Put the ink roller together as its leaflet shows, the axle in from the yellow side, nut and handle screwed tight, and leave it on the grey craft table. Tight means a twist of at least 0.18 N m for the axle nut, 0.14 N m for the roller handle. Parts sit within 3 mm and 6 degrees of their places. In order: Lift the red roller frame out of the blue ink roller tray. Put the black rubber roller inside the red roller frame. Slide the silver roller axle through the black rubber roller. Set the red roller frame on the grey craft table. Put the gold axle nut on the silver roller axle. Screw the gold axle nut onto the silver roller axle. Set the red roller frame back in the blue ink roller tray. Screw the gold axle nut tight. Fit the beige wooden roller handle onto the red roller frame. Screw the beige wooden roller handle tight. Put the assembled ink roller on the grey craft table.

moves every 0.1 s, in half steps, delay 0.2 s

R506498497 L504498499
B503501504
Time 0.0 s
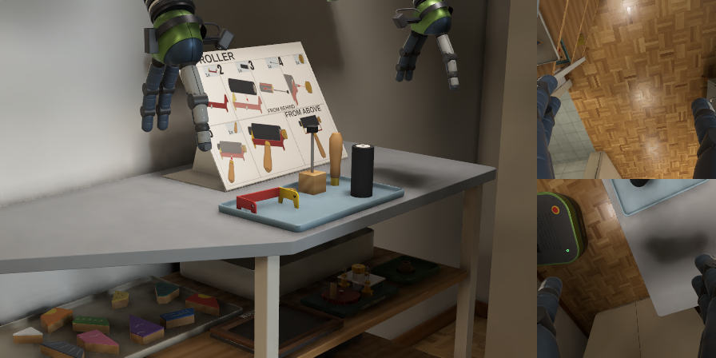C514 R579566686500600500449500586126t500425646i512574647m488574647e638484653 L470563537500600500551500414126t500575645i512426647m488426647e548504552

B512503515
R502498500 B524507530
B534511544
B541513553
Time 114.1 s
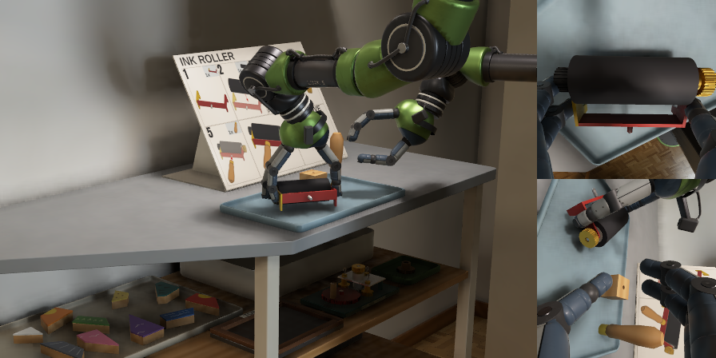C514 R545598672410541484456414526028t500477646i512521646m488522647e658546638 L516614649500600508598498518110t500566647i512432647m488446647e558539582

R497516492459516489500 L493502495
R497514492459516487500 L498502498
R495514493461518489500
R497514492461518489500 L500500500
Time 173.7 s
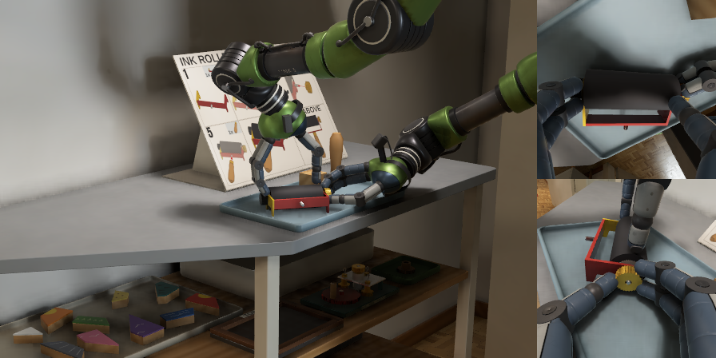C514 R531617657406529480473475593016t500483644i512516646m488517646e636543651 L511610654513599503596486524085t500551646i512450647m488449647e546531591

hold
hold
R500500500498500498500 Lm500498500
R500500500491500497500
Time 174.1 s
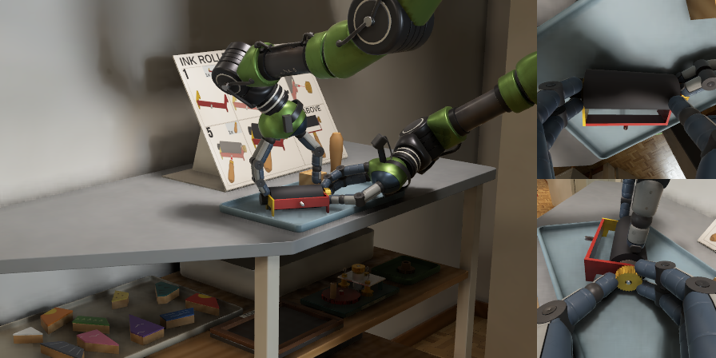C514 R531617658406529480473475593016t500483644i512516646m488517646e636543651 L511610654513599503596486524085t500551646i512449647m488449647e546531591

R500500502483500495500
R498500502477500494500 Lm500499501
R498500502472500493500
R500500500472500493500t500515494i500488496m500486495
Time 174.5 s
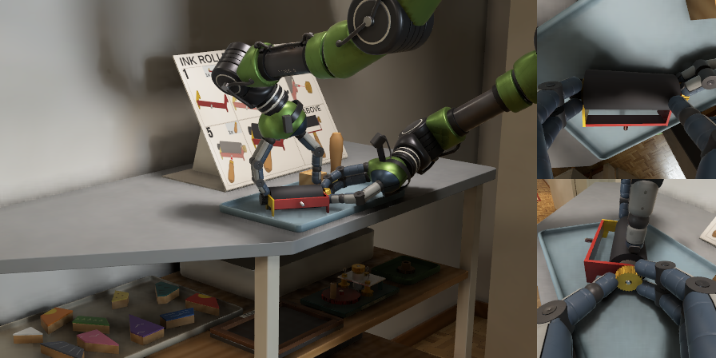C514 R531617658407529478473484595016t500483644i512516646m488516646e633542653 L511610654513599503596486524085t500551646i512449647m488449646e546531592

R500500500472500493500t500516493m500485494 L506520497
R498500502475500494500 Lm500499502
R498500502479500496500
R500500500487500496500
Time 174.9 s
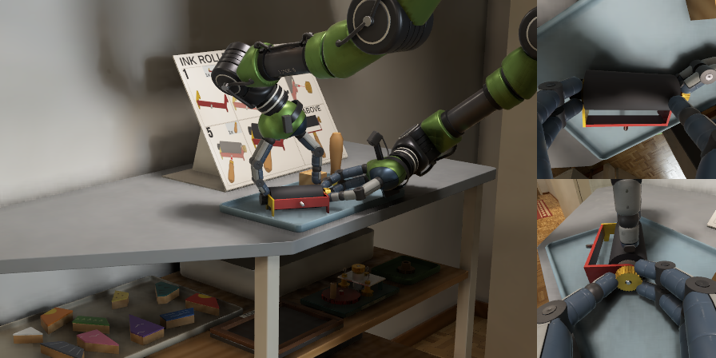C514 R530617658408529473473501596016t500483644i512516646m488516646e627539658 L511610654513599503596486524085t500551646i512449647m488449646e546531592

hold
hold
hold
Rt500512495i500490496m500489496 Lm500499503
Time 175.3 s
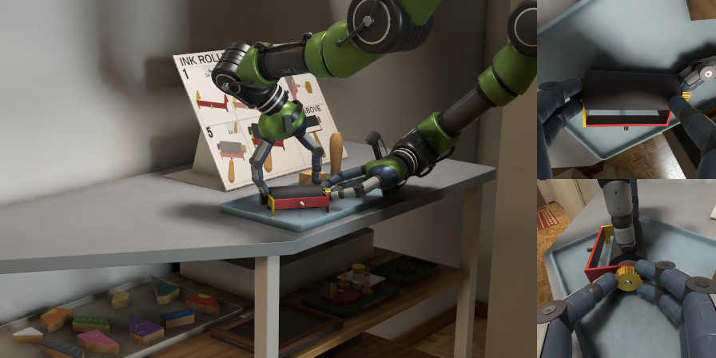C514 R531617658408529472473507596016t500483644i512516646m488516646e624538660 L511610654513599503596487524085t500551646i512449647m488449646e546531592

Rt500504499i500497499m500496499
Rt500499500i500501500m500501500
Rt500498500i500502500m500502500 Li500494500
Ri500502500m500502500
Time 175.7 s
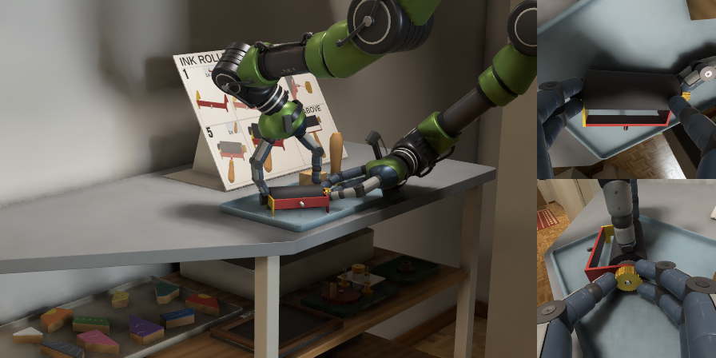C514 R531617658408529472473507596019t500481645i512518646m488518647e624538659 L511610654513599503596487524085t500551646i512449647m488449647e546531592

hold
R498502500502500500500
R498502500513498504500
R500502500523498506500 Lm500499501
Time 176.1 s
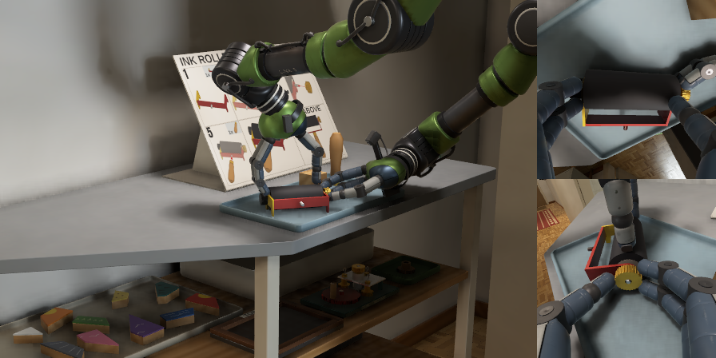C514 R531617658408529472473507596022t500480644i512519646m488519647e624538659 L511610654513599503596487525085t500551646i512449647m488449647e546531592

R502502500532500508500
R502502498536500508500
R500500498534500508500 L506520497
R500500500530500507500
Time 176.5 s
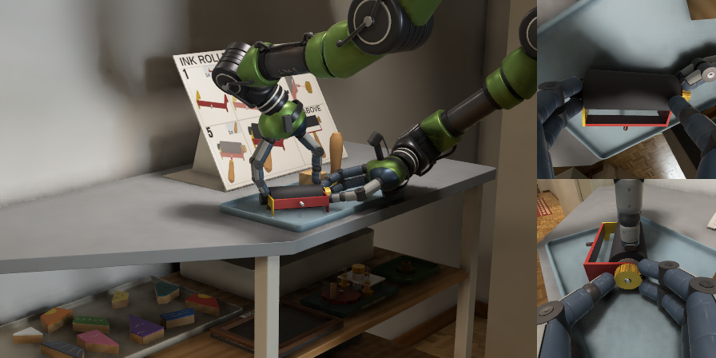C514 R531618658407529476472489595022t500480645i512520646m488519647e631541654 L511610654513599503596487525085t500551646i512449647m488449647e546531592

R500500500519500505500
hold
R498500500
Lm500500501
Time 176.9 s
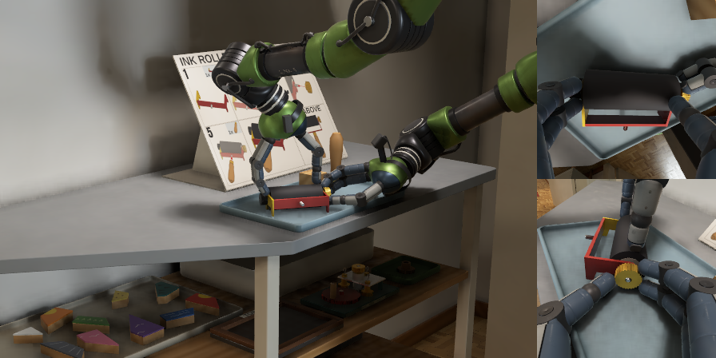C514 R531617658406529480472475593022t500480644i512520646m488519647e636543651 L511610654513599503596487524086t500551646i512449647m488449647e546531592

hold
hold
hold
Rt500503501i500496501m500495500
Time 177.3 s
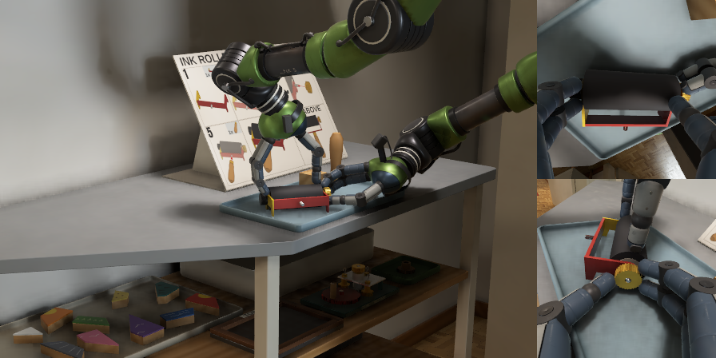C514 R531617658406529480472475593021t500481645i512519646m488519647e636543651 L511610654513599503596487524086t500552646i512449647m488449646e546531592

hold
Rt500498501i500499500m500495500
Rt500503499i500497499m500497499
Rt500513494i500491496m500491496
Rt500522490i500485494m500486494
Rt500519491 Lm500501501
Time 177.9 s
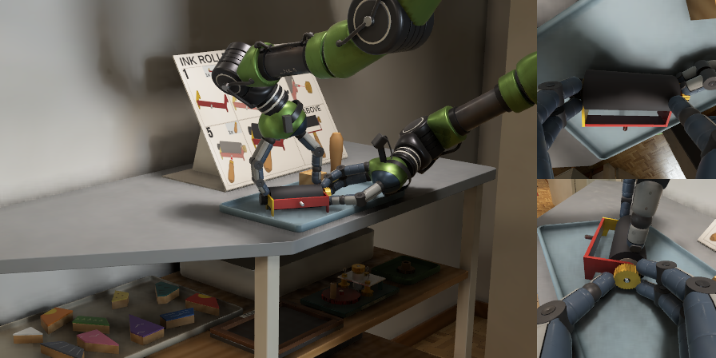C514 R531617658406529480472475593018t500482645i512517646m488516647e636543651 L511610654513599503596487524086t500552646i512449647m488449646e546531592

R498500500t500518492
R498500500496500499500i500485494m500486494 Lt500501499
R498500500487500496500t500518492i500484494
R498500500479500494500t500519492m500485494
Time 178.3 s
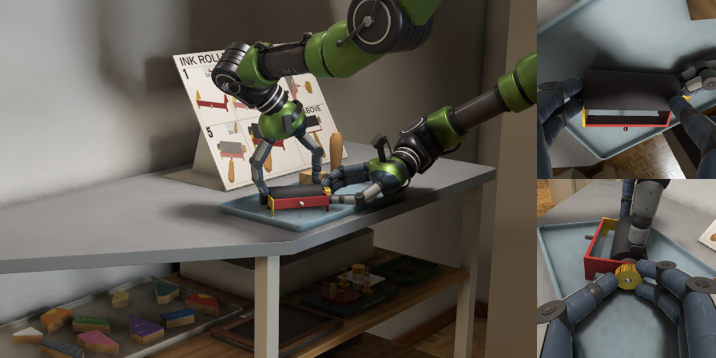C514 R530617658406529480472475593016t500483644i512517646m488515646e635543651 L511610654513599503596486524086t500552646i512449647m488449646e546531592

R498500500472500493500
R500500500472500493500i500483494 Lm500501502
R498500502472500493500t500520491m500485494
R498500500475500494500
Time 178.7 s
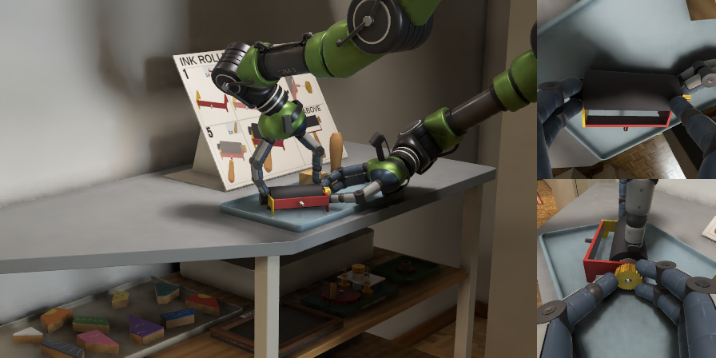C514 R530617658407529477472488595015t500483644i512517646m488515646e631541655 L511610654513599503596486524087t500552645i512449647m488448646e546531592

R498500500477500494500
R500500500483500495500
hold
Lm500502503
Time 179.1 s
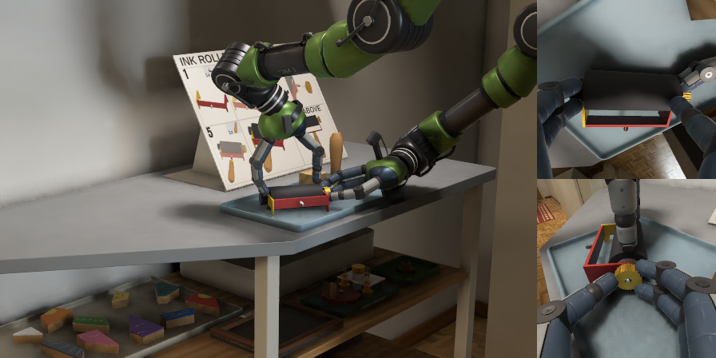C514 R530617658408529473473504596015t500483644i512517646m488515646e625538659 L511610654513599503596486524087t500553645i512449647m488449646e546531592

hold
hold
hold
Rt500517493i500485495m500487495
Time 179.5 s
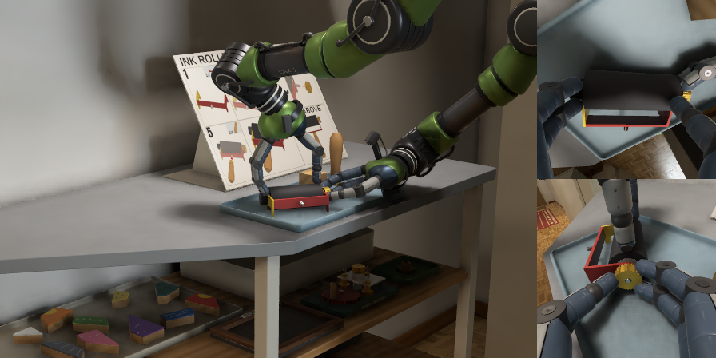C514 R530617658408529472473507596015t500483644i512517646m488514646e624538660 L511610654513599503596487524087t500553645i512449647m488449647e546531592

Rt500507497i500493498m500495498 Li500495499
Rt500499500i500501500m500501500
Rt500498500i500502500m500502500
Rt500498500i500502500m500502500
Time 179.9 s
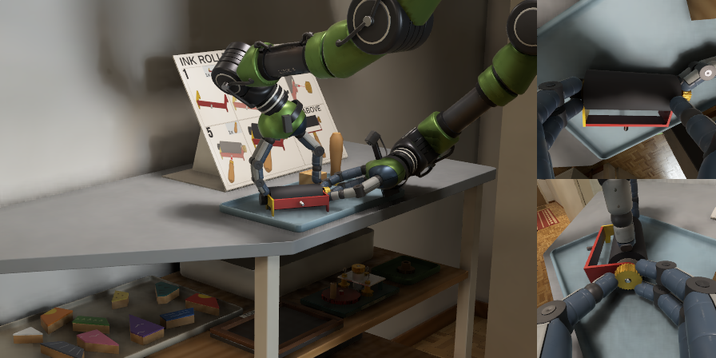C514 R530617658408529472473507596017t500482644i512518646m488515646e624538660 L511610654513599503596487524087t500553645i512447646m488449647e546531592

R498500500i500501500 Li500498500
hold
R498498500506498501500 Li500499500m500501501
R500496500516498501500
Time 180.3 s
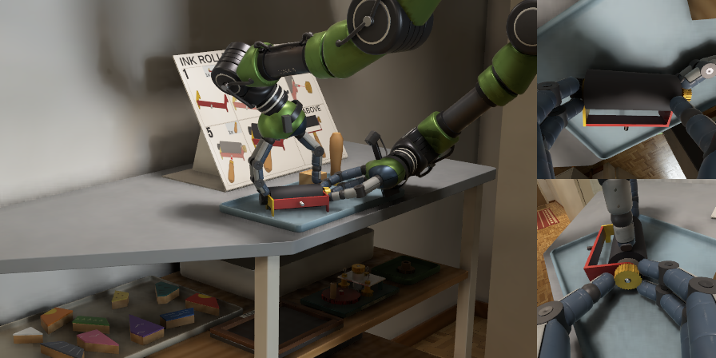C514 R530617658409529472472507596021t500480644i512520646m488517646e624538660 L511610654513599503596487524087t500553645i512447646m488449647e546531592

R500496498525498502500i500501500 Li500500501m500500501
R500498498527500503500
R500498498525500506500 Li500501501
R500500500524500508500t500501500 Lt500499500i500501501
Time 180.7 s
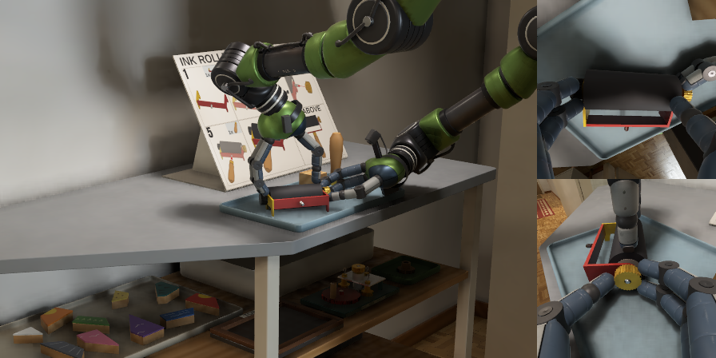C514 R530617658408531475471493596022t500480644i512520646m488518646e630541655 L510610654513599503596487524087t500552645i512447646m488449646e546531592

R500500500526500508500 Lt500499501
R500500498530500507500 Li500502502
R500500498523500506500t500501500 Li500503501
hold
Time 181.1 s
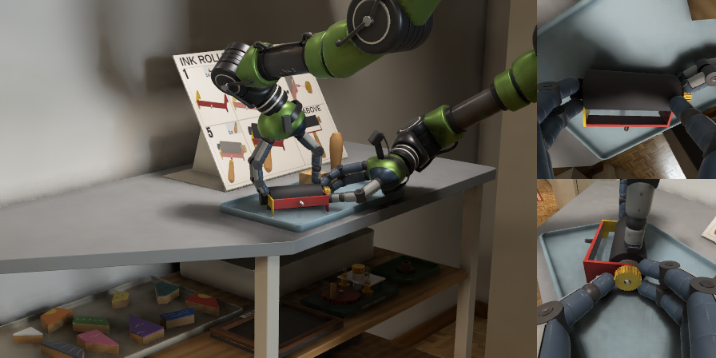C514 R530617658407531479472478593022t500480644i512520646m488518646e636543651 L510610654513599503596487524087t500552646i512447646m488450646e546531592

Rt500502499i500499500m500499499 Li500503501
Li500504501
Lt500500499
Rt500498501m500501500 Lm500499501
Rt500497502i500496501m500501501 Li500505501
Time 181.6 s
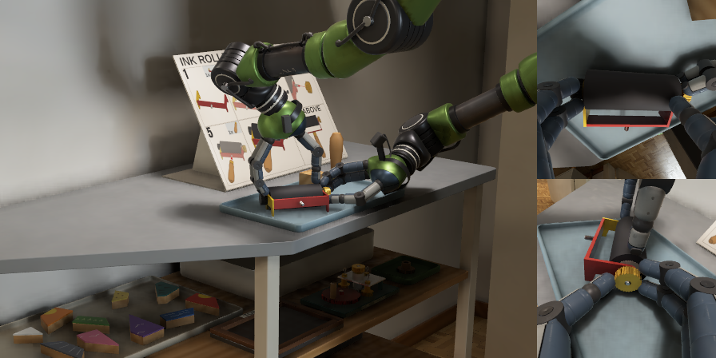C514 R530617658407530481472472592022t500481644i512520646m488518646e637543650 L510610654513599503596487524086t500552646i512447646m488450647e546531592

Rm500501501
Ri500496500 Lm500498502
Ri500494500m500501500 Li500505502
Ri500494500
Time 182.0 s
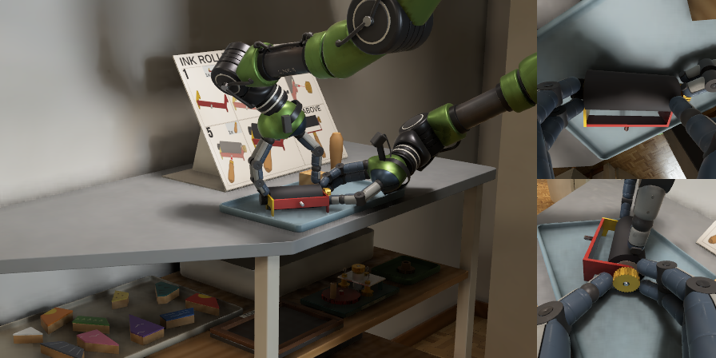C514 R530617658407530481472473592024t500478646i512518647m488520647e637543650 L510610654513599503596487524086t500552645i512448646m488450646e546531592

Ri500494500 Li500506501m500497501
Ri500493499 Li500506501
Ri500492499
Ri500492499 Lm500497501
Ri500492499 Li500507501
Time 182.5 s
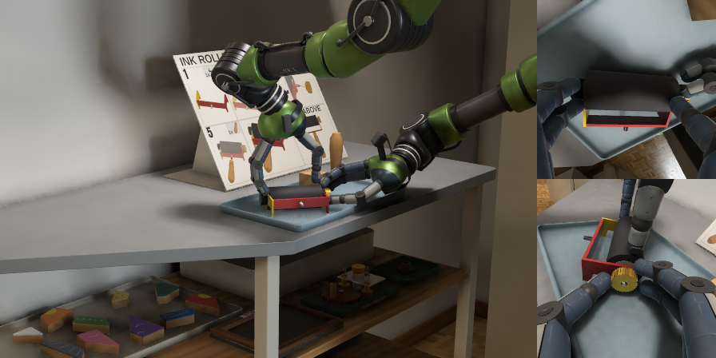C514 R531616658406530481473472592024t500476646i512515648m488520647e637543650 L510610654513599503596487524086t500552645i512448647m488450647e546531592

Rt500501499i500491498 Lm500496501
Ri500490498
hold
Rt500505498i500493497m500498499 Li500508501
Rt500514495i500487494m500491497
Rt500522492i500480491m500485495 Lm500495500
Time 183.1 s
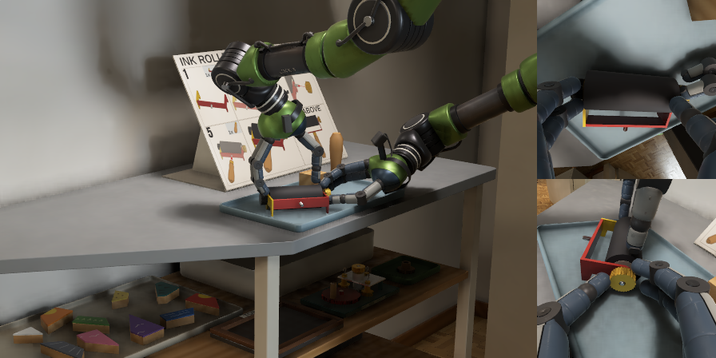C514 R531616658406530481473473592023t500476645i512513648m488519646e637544650 L510610654513599503596487524086t500552645i512448647m488450647e546531592

Rt500523490i500480490m500484494
Rt500521491m500487495 Li500508500
R498502500502500498500
R500504500i500482492m500486495 Li500509501
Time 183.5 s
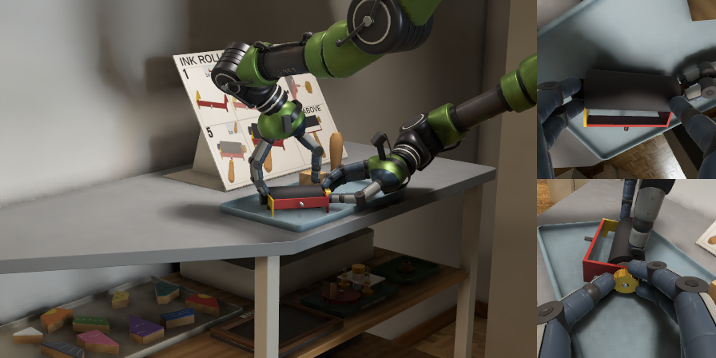C514 R530616658407530481472473592014t500481644i512509646m488516645e637543650 L510610654513599504596487524086t500552645i512449646m488450646e546531592

R500504500493500495500 Lm500494501
R500504500481500493500 L508518497i500506501
R498504502470500491500
R498504502464500490500 L508520497i500505501m500494501
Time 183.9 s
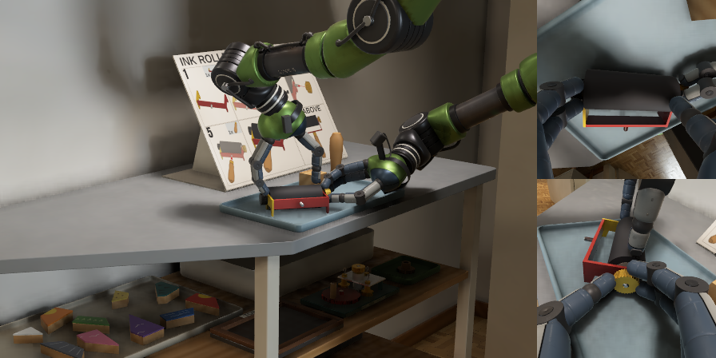C514 R530616658407531479472479594014t500481644i512509646m488516645e636543650 L511610654513599504596486524085t500552645i512451646m488450646e546531592

R500504502462500491500
R500504502462500491500
R500504500464500490500i500485493m500485494 Li500504501
R500506500470500491500
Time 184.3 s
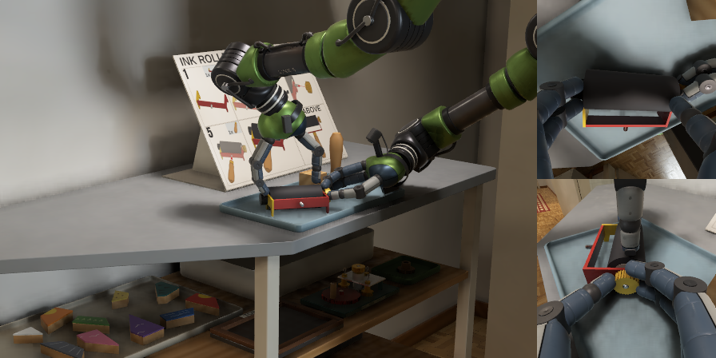C514 R530616658408530473472499596013t500481644i512507646m488516645e629540656 L511610654513599503596486524085t500552645i512451647m488449646e546531592

R500506500481500493500i500494498m500483493
R502506500489500496500
R502506498495500497500i500496499m500482493 Li500503501m500494502
hold
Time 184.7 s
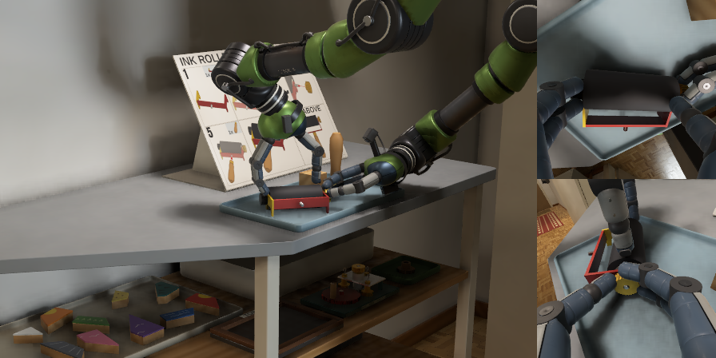C514 R530616658409529469472514595010t500482644i512501643m488517645e622536662 L511610654513599503596487524085t500552645i512450647m488449646e546531592

hold
R498500500500500500500 Lm500494501
Ri500497499m500482492 Li500502500
hold
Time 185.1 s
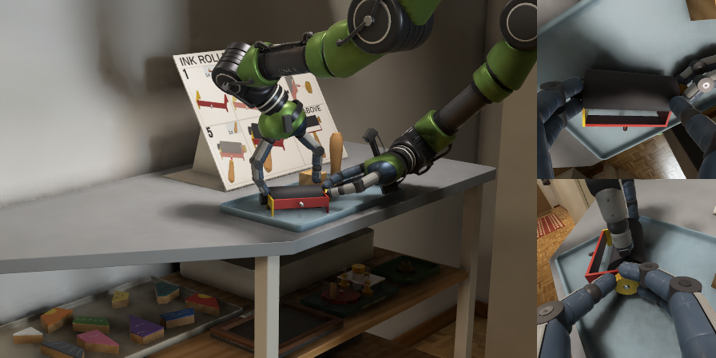C514 R530616658409529469472514595010t500482644i512501644m488517645e621536662 L511610654513599503596487524085t500552645i512450647m488449647e546531592

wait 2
Lm500494501
Ri500498500m500481491 Li500501500
hold
Rt500515494i500499500m500484493
Rt500506498m500494498 Lm500494501
Rt500499500i500501500m500501500
Rt500498500i500502500m500502500
Rt500497500i500504500m500503500
Rt500497500i500505500m500504500
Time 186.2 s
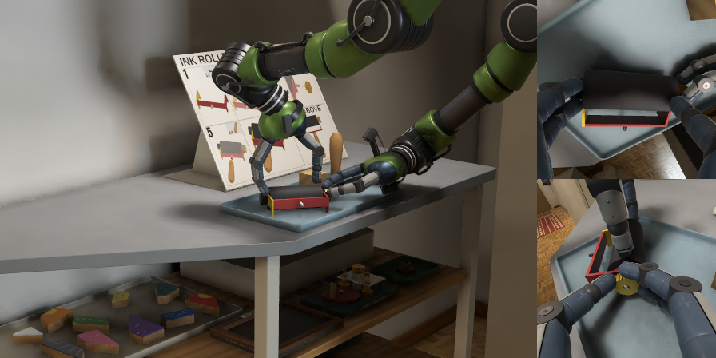C514 R530616658409529469472514595013t500480644i512502644m488519645e622536662 L511610654513599503596487524086t500552645i512450646m488449646e546531592

Rt500497500i500505501m500503500 Li500500501
Ri500505501m500500501
R500502500502500500500t500502500i500504501m500499500
R503508495511502502500t500504500i500504501
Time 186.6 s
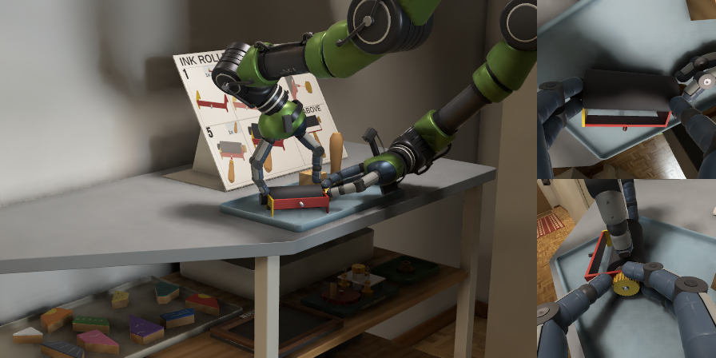C514 R530616658409529469472514595020t500477644i512506644m488522646e621536662 L511610654513599503596487524086t500552645i512450647m488449646e546531592

R505514493521502506500
R507512493532502508500
R505510493538502509500t500502499i500499500 Li500499500
R503508495540502507500i500497499
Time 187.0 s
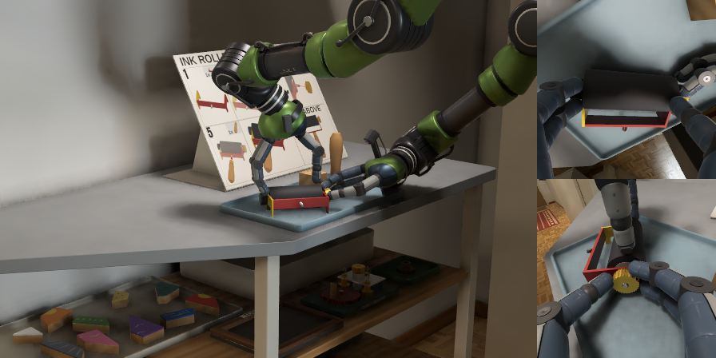C514 R530617658408529474473500596021t500479644i512513645m488521645e627539658 L511610654513599503596487524086t500552645i512450647m488449646e546531592

R501506496540500507500t500503499i500494499
R501504496529500505500i500492498 Lm500495501
Ri500490497
Ri500489496
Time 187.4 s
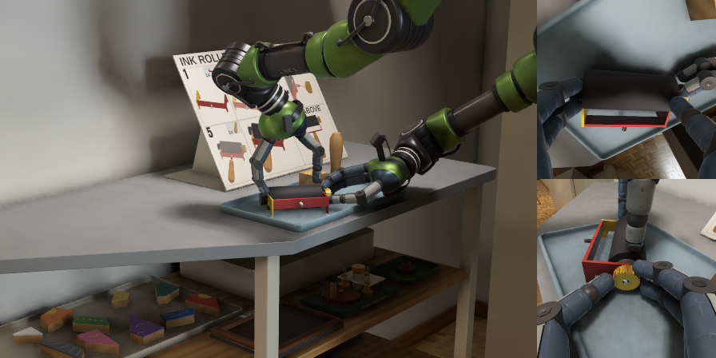C514 R531617658406530481474479594021t500480644i512515646m488521645e636543651 L511610654513599503596487524086t500552645i512450646m488448646e546531592

Rt500503499i500487496 Li500499501
Ri500486495
Ri500485495
R501500496i500484494 Lm500496501
